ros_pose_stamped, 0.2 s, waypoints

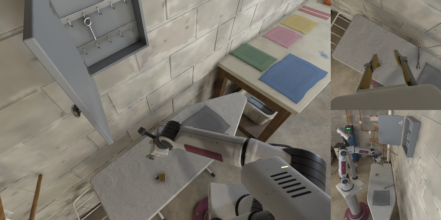R 213 493 1112, 15 41 -90, 99 -9 12, 57. Camera -91 336 1892, 56 12 -82, 10 -99 -7
pose: {position: {x: 0.2131, y: 0.4930, z: 1.1123}, orientation: {x: -0.711, y: -0.667, z: -0.198, w: 0.101}}
gripper: {position: 0.0568}

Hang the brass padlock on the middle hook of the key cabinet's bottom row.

pose: {position: {x: 0.1793, y: 0.4764, z: 1.0469}, orientation: {x: -0.689, y: -0.713, z: -0.116, w: 0.050}}
